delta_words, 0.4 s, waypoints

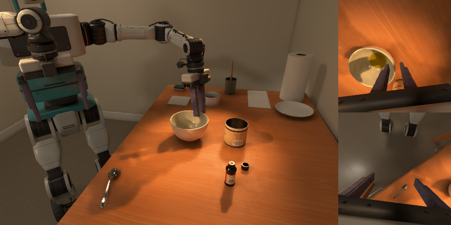R -343 294 591, 0 100 0, 88 0 48, 128. L 104 424 783, 8 98 -17, 66 7 75, 33. Camera 508, -2 47 88, 100 5 0

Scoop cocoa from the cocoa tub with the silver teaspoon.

R right 0 L down 1 tipaway 0 close 33
